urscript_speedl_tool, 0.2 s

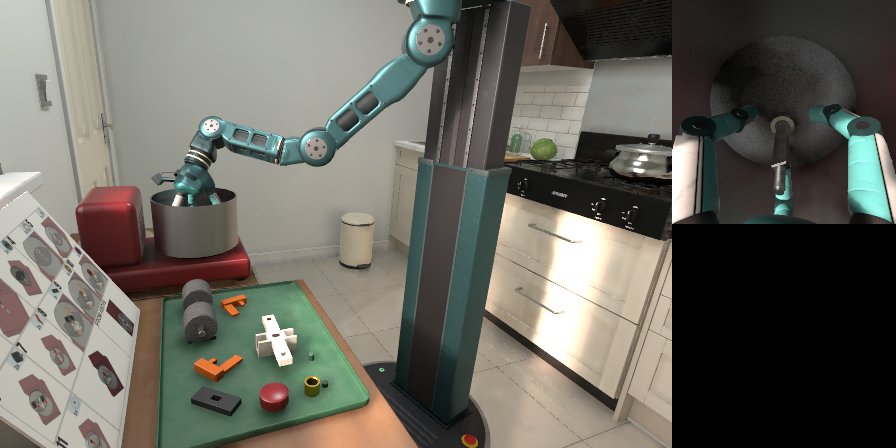R -338 332 945, 0 100 -1, 52 1 85, 67, tips 0 -43 152, 36 21 152, -36 21 153. Base. Camera 445, 1 31 95, 100 -4 0

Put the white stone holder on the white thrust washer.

speedl(in_tool([0.000, 0.000, 0.000, 0.00, 0.00, 0.00]), a=5)
rq_move(123)
set_thumb([0.000, 0.000, 0.000])
set_index([0.000, 0.000, 0.000])
set_middle([0.000, 0.000, 0.000])
set_base([0.000, 0.000, 0.00])
